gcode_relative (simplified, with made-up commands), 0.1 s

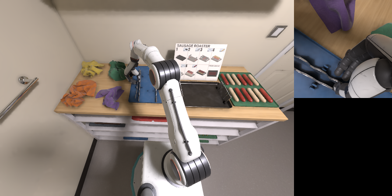R 674 287 896, 0 -40 -92, -1 92 -40, 13, tips 21 49 176, 34 83 178, 9 84 178, -14 57 94, -30 55 84. Base. Head 3 53. Camera 16 162 1535, 60 3 -80, 5 -100 0

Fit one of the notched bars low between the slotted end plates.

G91 G1 X0.2 Y-1.2 Z-2.2 A0.0 B0.0 C0.0 S12.7
